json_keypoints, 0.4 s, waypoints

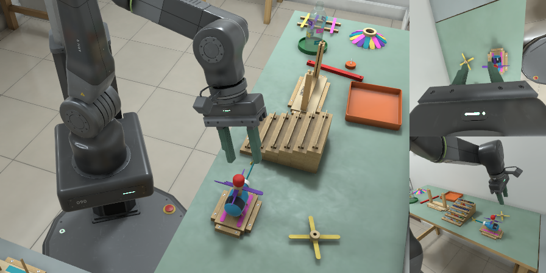R 441 284 1031, 38 14 -92, -58 -74 -35, 46. Camera 1051 50 1685, -71 18 -68, 25 97 0
{"arm": {"points": [396.0, 268.0, 1140.9, 460.5, 308.5, 1042.5, 422.2, 260.0, 1019.5]}}

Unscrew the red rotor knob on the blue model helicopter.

{"arm": {"points": [392.4, 283.6, 1120.0, 455.4, 301.0, 1014.1, 397.9, 274.0, 996.0]}}
